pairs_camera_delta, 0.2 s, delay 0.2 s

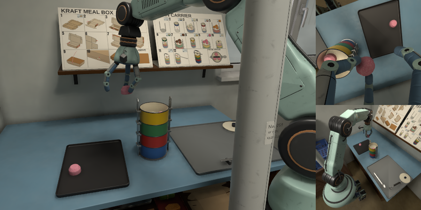R -122 -64 798, -12 95 29, -86 -25 45, 65, tips 0 -25 146, 56 32 146, -26 17 148. Base. Camera 545, 3 -93 -37

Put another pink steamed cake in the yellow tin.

position x=+78 y=-7 z=+14 rotation rx=-1.0 ry=-15.7 rz=-6.1 grip=-15 thumb thumb_x=+0 thumb_y=+2 thumb_z=+0 index index_x=+0 index_y=+0 index_z=+0 middle middle_x=+3 middle_y=-3 middle_z=-1 | base forward=+0 left=+0 turn_left=+0.0
